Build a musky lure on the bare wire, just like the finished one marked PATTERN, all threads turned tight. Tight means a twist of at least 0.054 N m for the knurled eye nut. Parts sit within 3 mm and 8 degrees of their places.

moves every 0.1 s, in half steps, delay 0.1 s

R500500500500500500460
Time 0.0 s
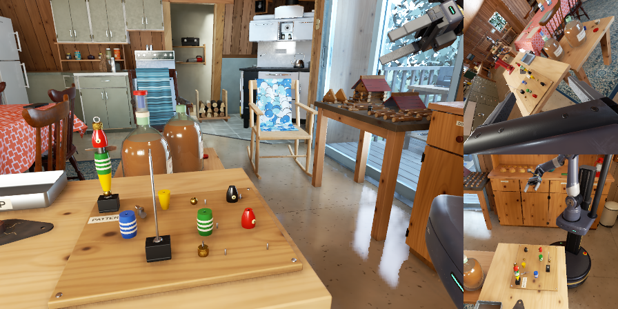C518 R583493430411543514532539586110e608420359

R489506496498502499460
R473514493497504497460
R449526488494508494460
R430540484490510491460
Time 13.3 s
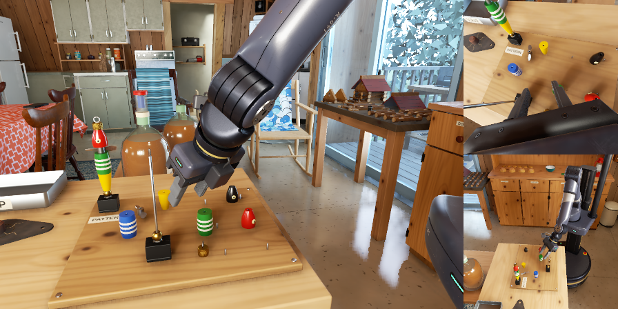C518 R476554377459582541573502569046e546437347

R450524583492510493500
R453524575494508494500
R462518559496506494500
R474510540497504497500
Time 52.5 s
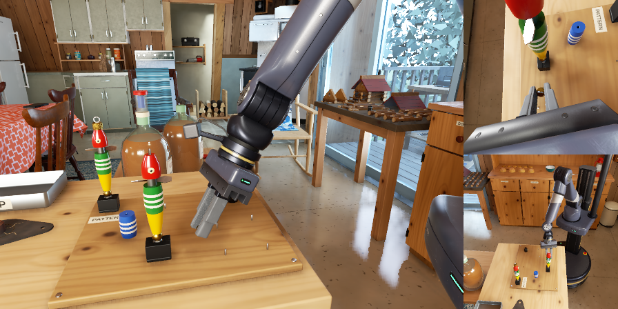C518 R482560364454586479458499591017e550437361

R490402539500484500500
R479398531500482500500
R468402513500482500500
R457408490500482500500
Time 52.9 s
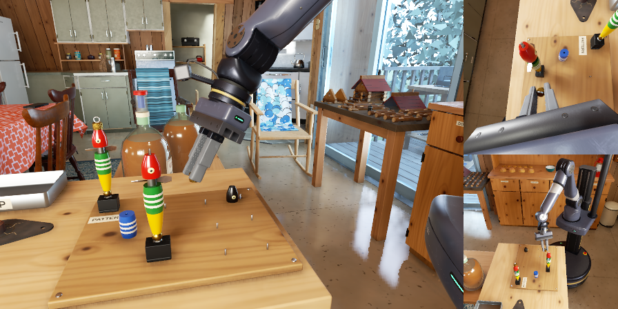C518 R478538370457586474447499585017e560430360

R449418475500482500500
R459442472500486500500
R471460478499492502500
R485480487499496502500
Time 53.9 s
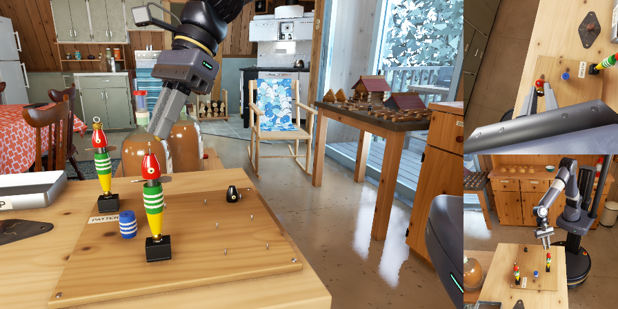C518 R468524364460586470438499579017e560430357

R485500481
R484500478
R488500484
R494504492
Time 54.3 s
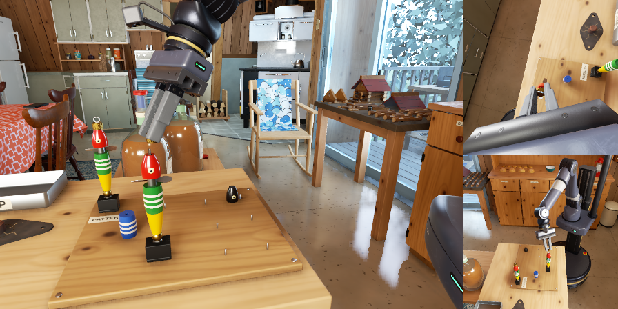C518 R466524361460586470438499579017e558430356

R499508497
R502510501
R502510501
R502510501
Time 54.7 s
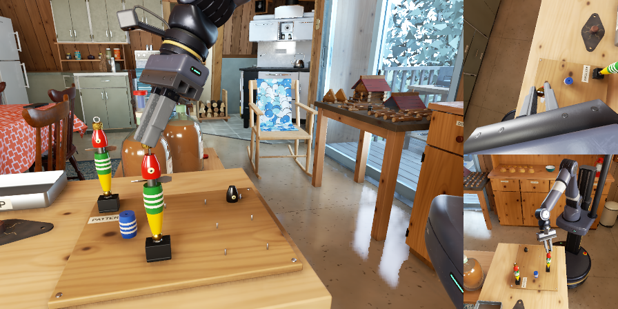C518 R465526360460586469438499579017e556431356

R502510501500502500500
R502506501500514500500
R502502501500526500500
R502502501500530500500
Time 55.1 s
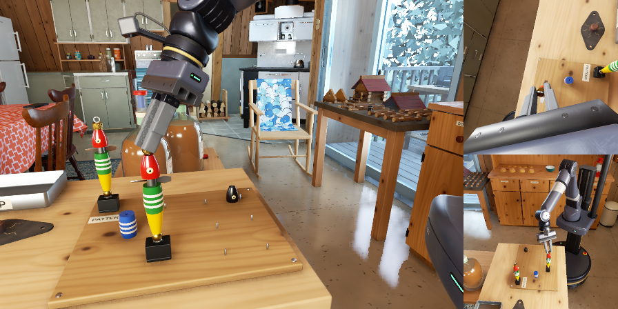C518 R465528360458586472444499583017e557431355

R501502503500532500500
R501502503500532500500
R501502503500532500500
R501502503500532500500
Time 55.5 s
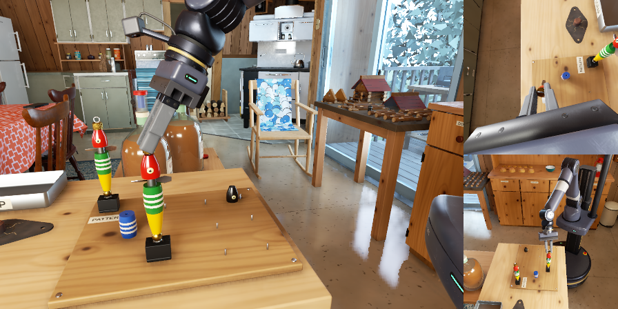C518 R465528360452586482465499594017e560429352

R502502501500532500500
R502502501500532500500
R501502503500530500500
R499502502498518499500
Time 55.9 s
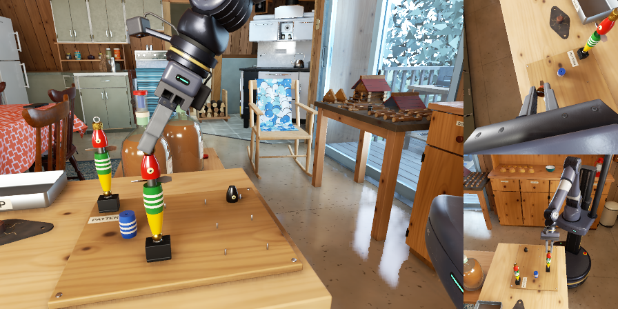C518 R464528360449586494487500599017e561428350

hold
R503502499500502500500
hold
hold
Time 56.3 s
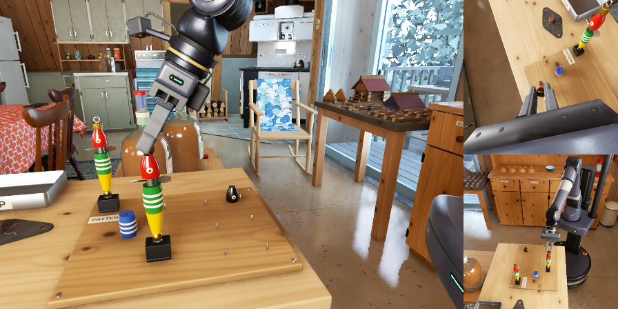C518 R464528360448586496493500600017e561428349

R502502501499500497510
R502502501499500497508
hold
hold
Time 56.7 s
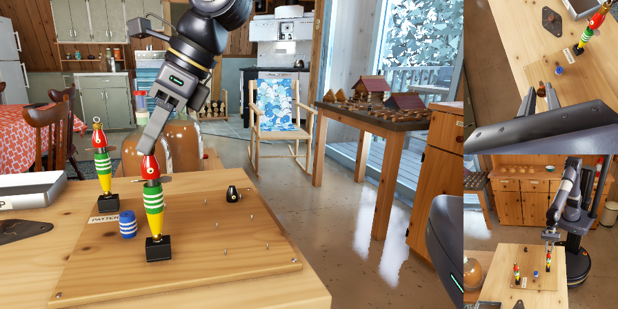C518 R464528361449586496493500600025e561428349

R502500501501500498500
R502500501502500488500
R504502499502500475500
R506502502502500467500
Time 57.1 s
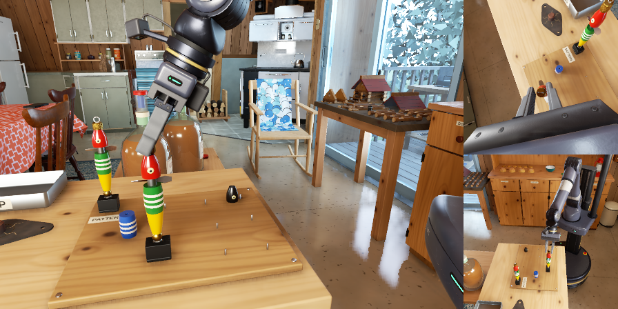C518 R465528360455589497493500600025e559429349

R506500502503500463500
R506500502503500463500
R506500500502500463500
R506500500503500465500
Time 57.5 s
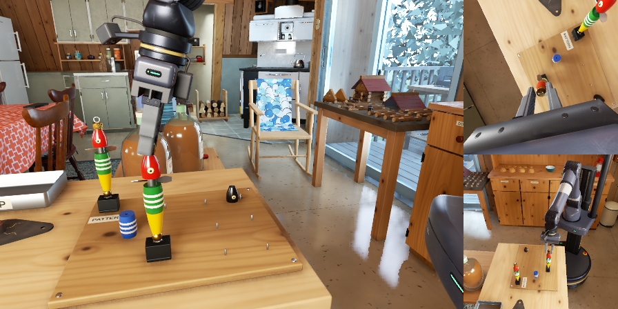C518 R465529361477597499493500600025e552433349

R506500502504500470500
R506498502502500482500
hold
hold
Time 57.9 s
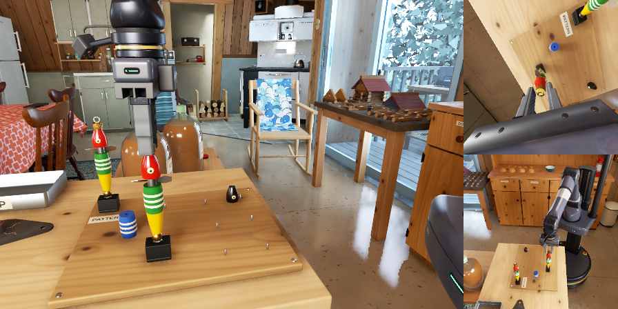C518 R466529361499600500493500600025e544438349

hold
R502500501499454502500
R502500501500410500500
R502498501500394500500
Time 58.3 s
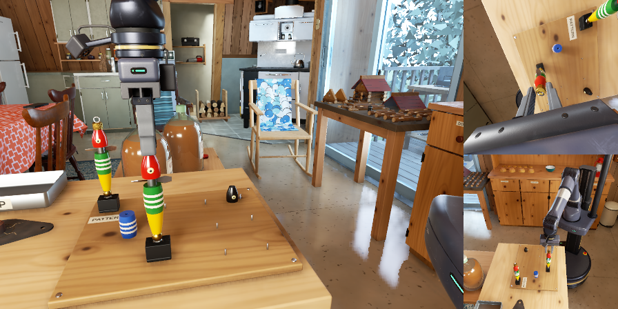C518 R466529361499600500461499592025e544438349

R502498501498392499500
R502498501500390500500
R502500501500392500500
R503498499500392500500
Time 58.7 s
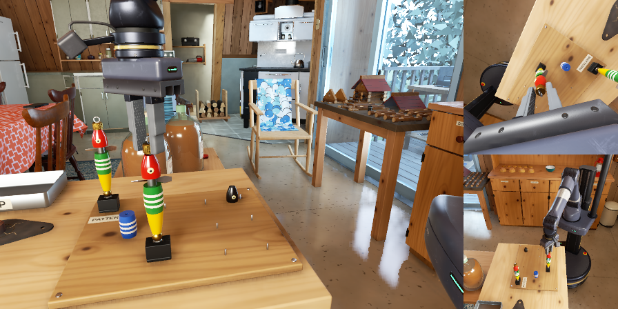C518 R466529361499600500406499535025e544439349

R502498501500392500500
R502498501499392502500
R502500501498392499500
R502498501500390500500
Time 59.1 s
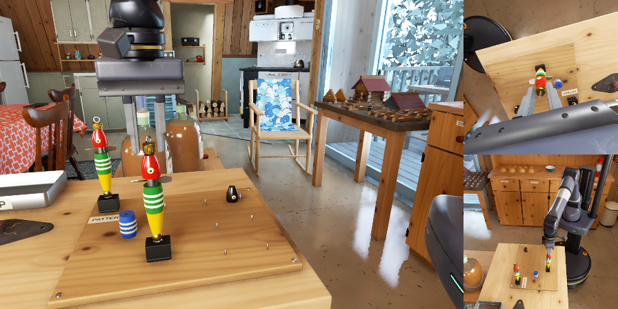C518 R466529360499600500410499456025e544438349

R502498501500390500500
R502498501500394500500
R502498501500392500500
R502498501500392500500
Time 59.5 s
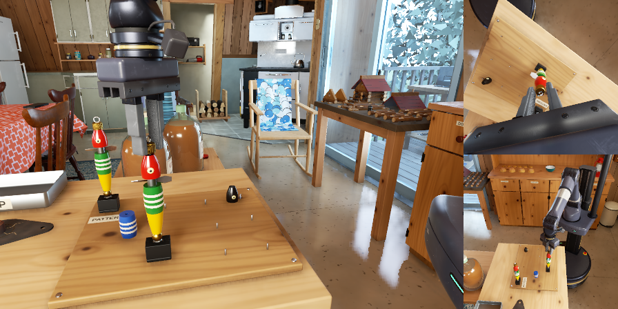C518 R466529360499600500462500408025e544439349

R504498501500390500500
R502500501500390500500
R502500501500392500500
R502498501500390500500
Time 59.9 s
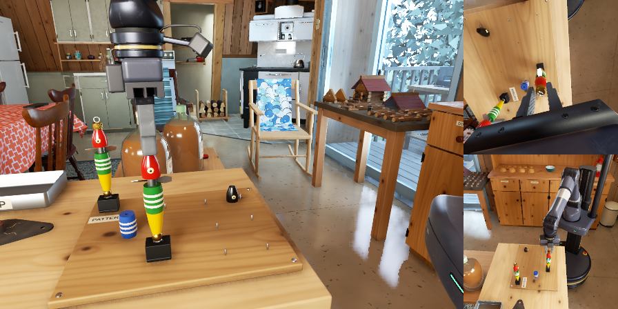C518 R466529361499600500551501414025e544439349

R502498501500394500500
R502498501499392502500
R502498501500392500500
R504498501500392500500
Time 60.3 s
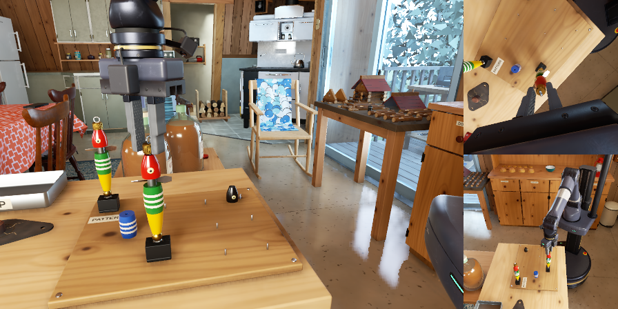C518 R466529361499600500597501477025e544439349

R502500501500390500500
R502498501500392500500
R502498501500392500500
R502498501499392502500
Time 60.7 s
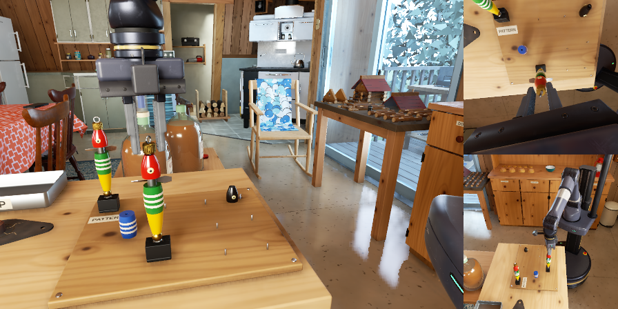C518 R466529361499600500583501555025e544439349

R502498501499396502500
R504498501500424500500
R504498501500456500500
R502498501500482500500
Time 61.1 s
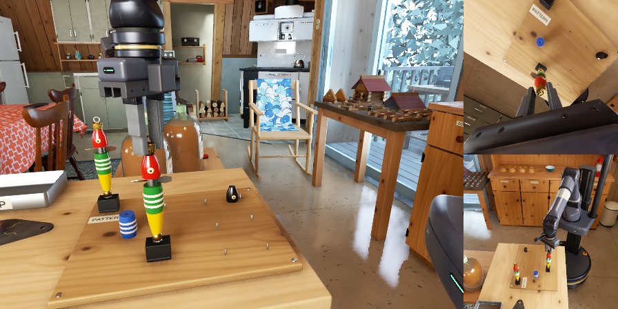C518 R466529361499600500540501592025e544438349

hold
hold
R502500501500500500475
hold
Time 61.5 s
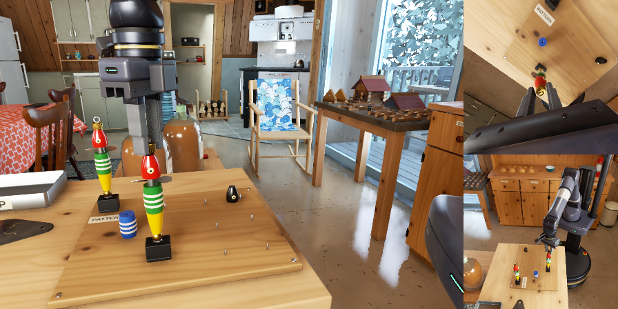C518 R466529361499600500538500593020e544439349

hold
hold
R502498501500508500500
R502498501500546500500
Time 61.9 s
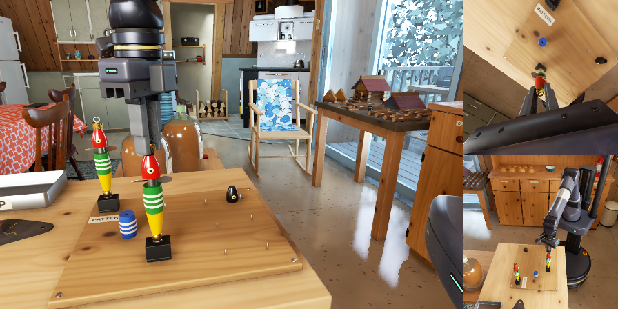C518 R466529361499600500540500592017e544439349

R502498501500588500500
R502498501500604500500
R502498501500610500500
R503498499500610500500
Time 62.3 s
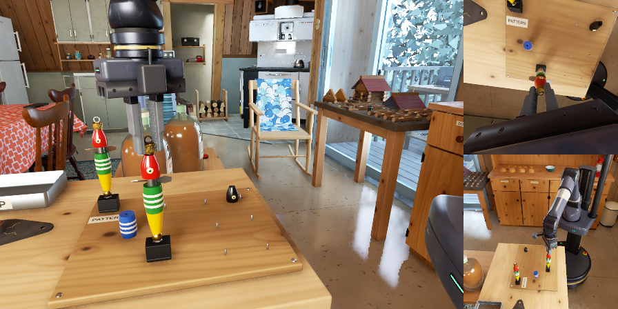C518 R466529361499600500590501543017e544439349

R503498499500612500500
R502498501500612500500
R504498501500610500500
R504498501500610500500
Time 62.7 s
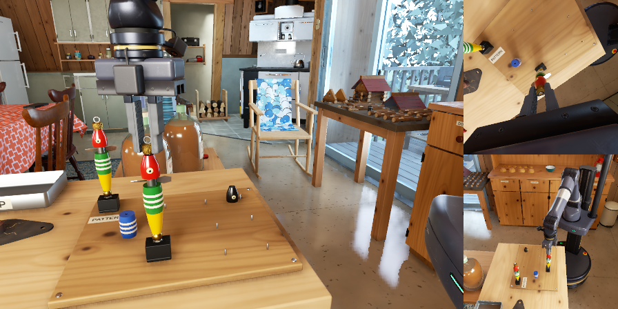C518 R466529361499600500596501472017e544439349

R502498501500610500500
R502498501500610500500
R502498501500608500500
R502498501500612500500
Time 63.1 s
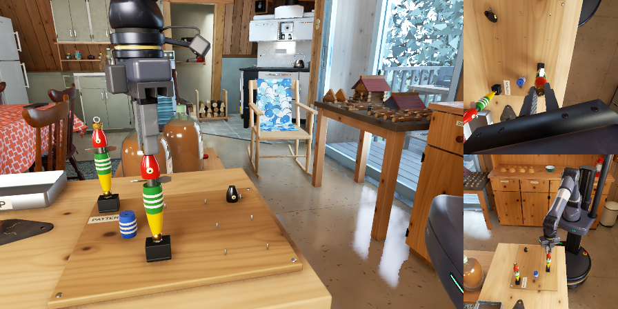C518 R466529361499600500535500406017e544439349

R502498501500610500500
R503498499500610500500
R503498499500610500500
R504498501500610500500
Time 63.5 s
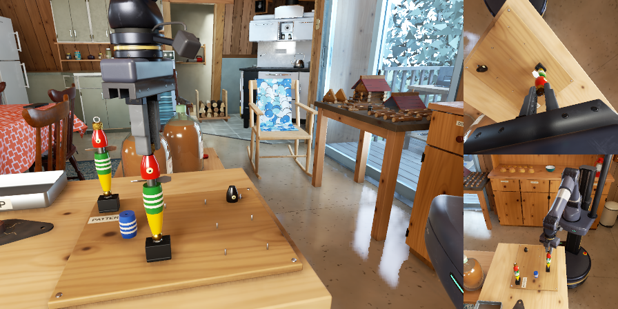C518 R466529360499600500454500411017e544439349

R504498501499610502500
R502498501499610502500
R502498501500608500500
R502498501500610500500
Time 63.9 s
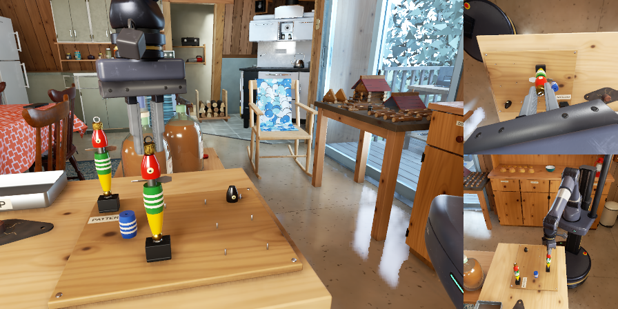C518 R466529361499600500404499473017e544439349

R502498501500612500500
R502498501500610500500
R502498501499610502500
R502498501499608502500
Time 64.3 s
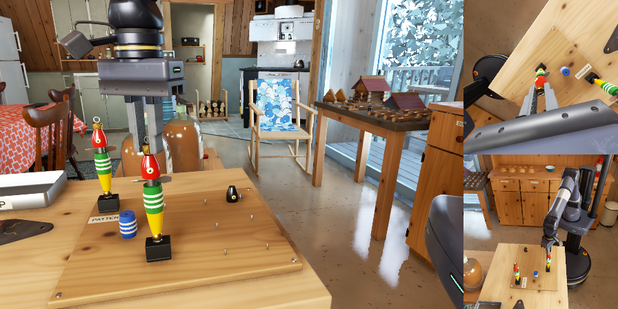C518 R466529361499600500415499553017e544439349

R502498501500610500500
R502498501500608500500
R502498501500602500500
R502498501500564500500
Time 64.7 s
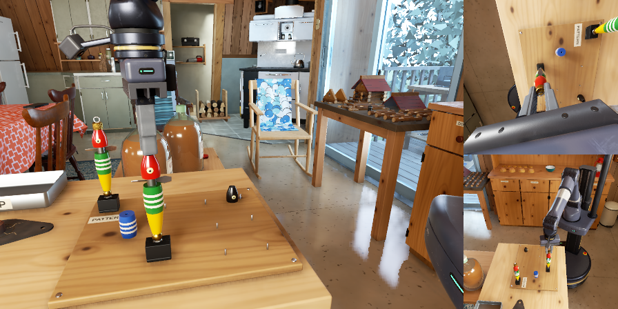C518 R466529361499600500471500596017e544439349

R502498501500522500500
hold
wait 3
R504498499
hold
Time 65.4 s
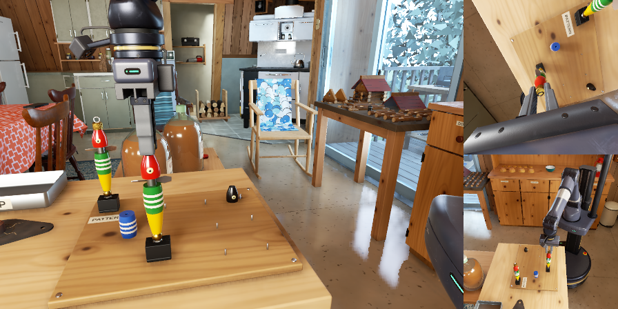C518 R466529361499600500490500599017e544439349

R504498501
hold
hold
hold
R502498501500500500510
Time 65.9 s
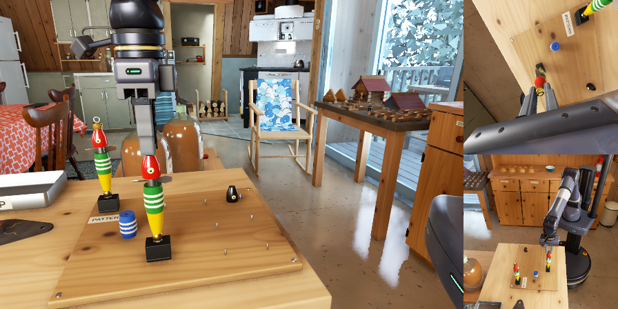C518 R466529361499600500489500599017e544439349

R502498501500500500508
hold
hold
R504498501500476500500
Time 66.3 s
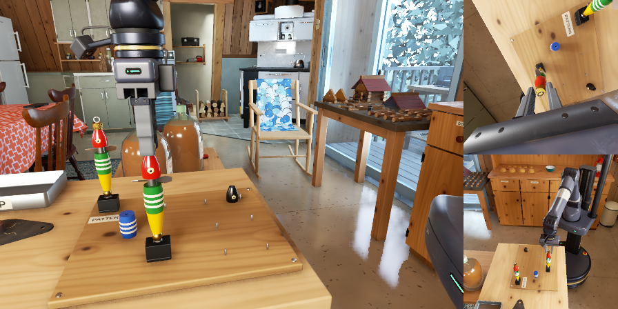C518 R466529361499600500489500599025e544439349

R504498501500434500500
R502498501499402502500
R502498501499394502500
R502498501500394500500
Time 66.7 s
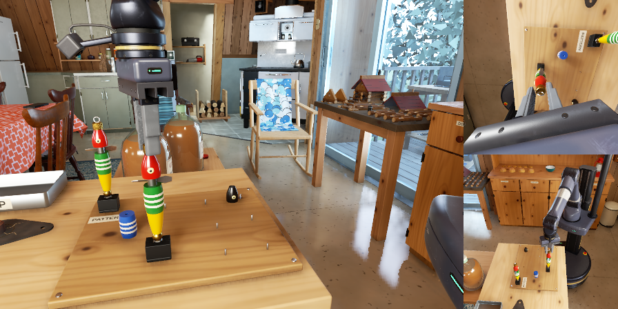C518 R466529361498600500433499574025e544438349

R502498501500394500500
R502498501500390500500
R502498501500392500500
R502498501500394500500
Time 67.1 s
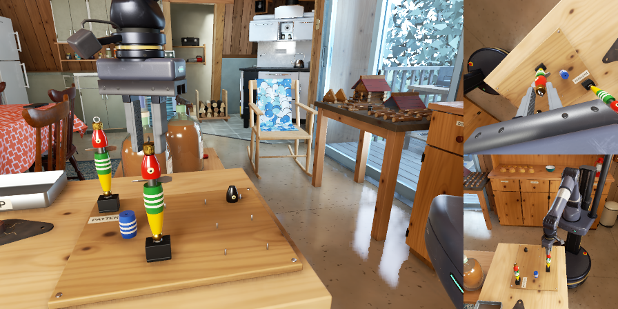C518 R466529361499600500401499512025e544438349

R502500501500392500500
R504498501500392500500
R504498501500392500500
R502498501500392500500
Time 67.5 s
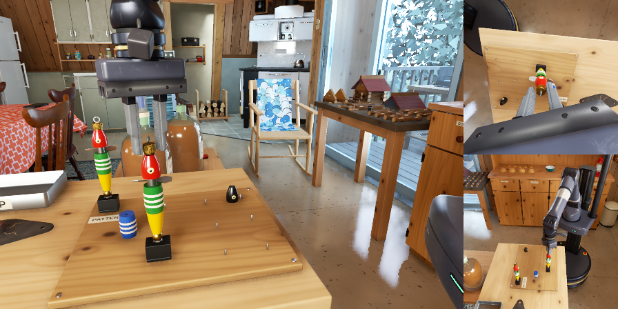C518 R466529361499600500423499437025e544438349

R502498501500392500500
R503498499500392500500
R502498501500392500500
R502500501500392500500
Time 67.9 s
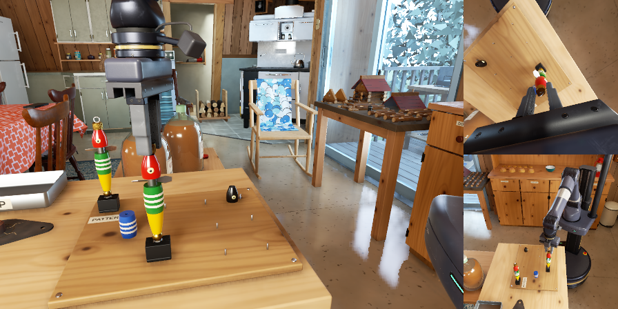C518 R466529361499600500493500400025e544438349

R502500501500392500500
R502498501500392500500
R502498501500394500500
R502498501500392500500
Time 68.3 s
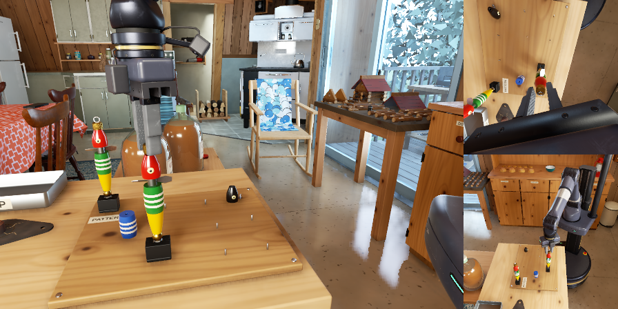C518 R466529361499600500567501426025e544438349

R502498501500392500500
R502498501500392500500
R502498501500392500500
R502498501499392502500
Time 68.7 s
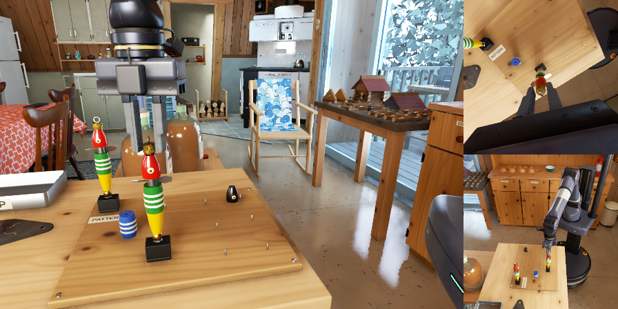C518 R466529361499600500600501508025e544439349

R504500501499392502500
R504498501500394500500
R502498501500392500500
R502498501500410500500
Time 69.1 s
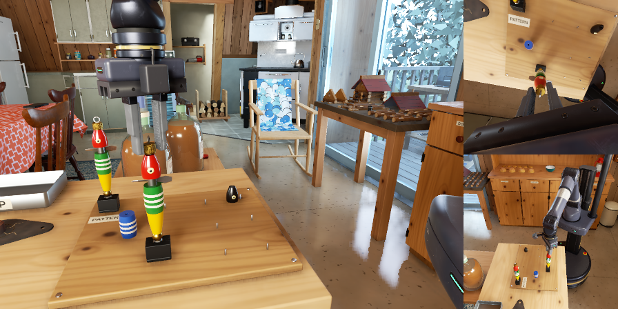C518 R466529361499600500570501571025e544438349

R502498501500442500500
R502498501500470500500
hold
hold
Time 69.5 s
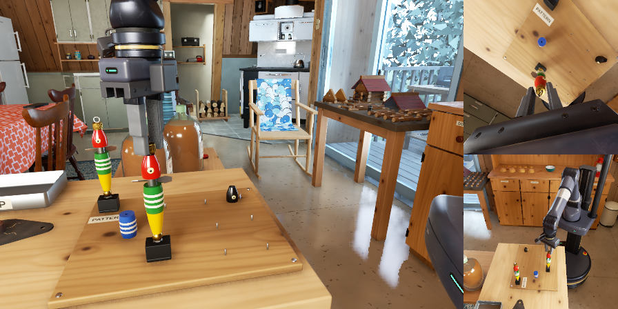C518 R466529361499600500538500592025e544438349

R502498501500500500475
hold
hold
hold
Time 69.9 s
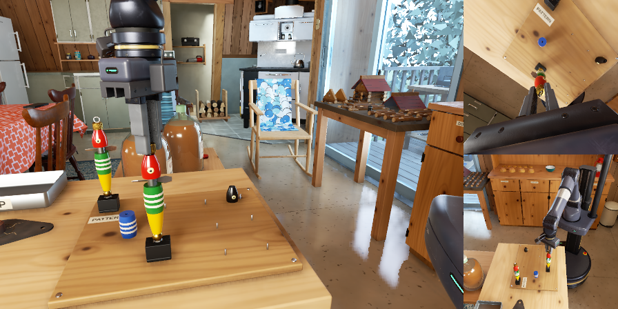C518 R466529361499600500538500593017e544438349

R502500501499508502500
R502500501499546502500
R502500501500588500500
R502500501500608500500
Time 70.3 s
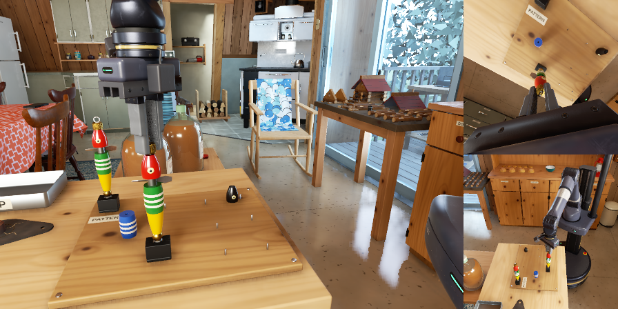C518 R466529361499600500559501581017e544438349

R502500501500610500500
R502500501500610500500
R502500501500608500500
R502500501500610500500
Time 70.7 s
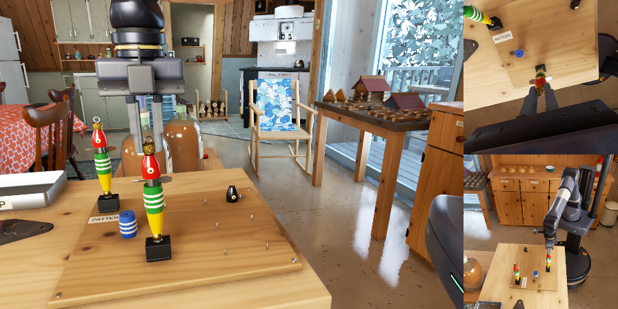C518 R466529361499600500599501511017e544438349

R502500501500608500500
R502500501500610500500
R502500501500612500500
R502500501500610500500
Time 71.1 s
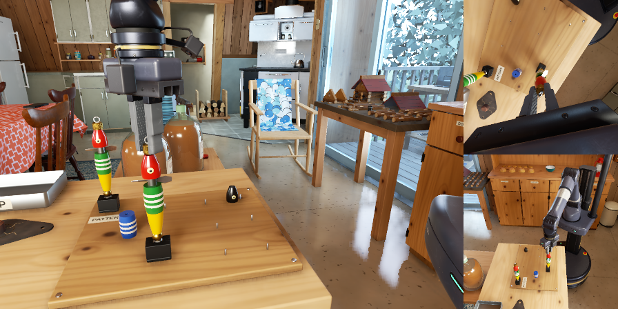C518 R466529361499600500569501427017e544438349

R502500501500610500500
R502500501500610500500
R502500501500610500500
R504500501500610500500
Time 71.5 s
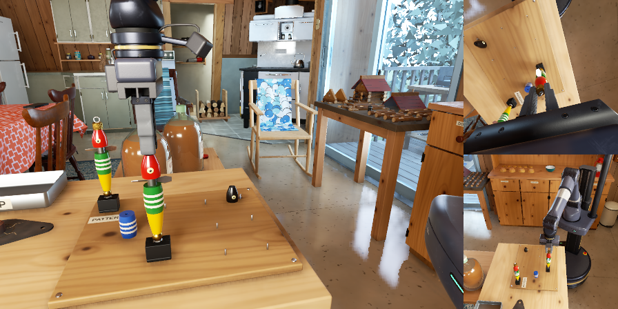C518 R466529361499600500493500400017e544439349

R504500501500610500500
R502500501500610500500
R502500501500608500500
R502500501500610500500
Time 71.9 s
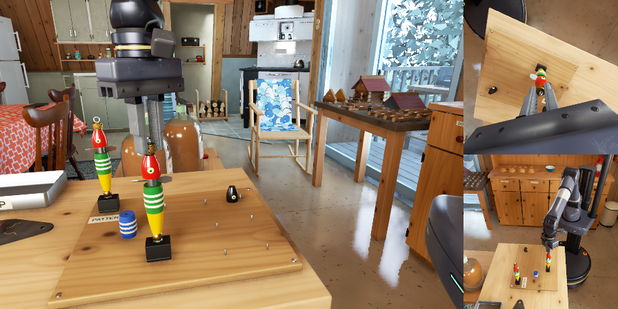C518 R466529361499600500422499437017e544438349

R502500501500610500500
R502500501500610500500
R502500501500610500500
R502500501500610500500
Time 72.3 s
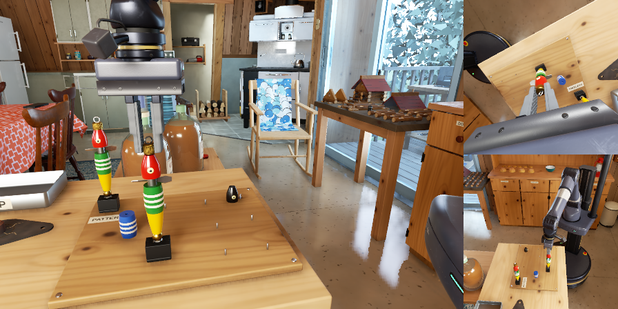C518 R466529361499600500401499515017e544438349

R502500501500610500500
R502500501500608500500
R504500501500610500500
R504500501500608500500
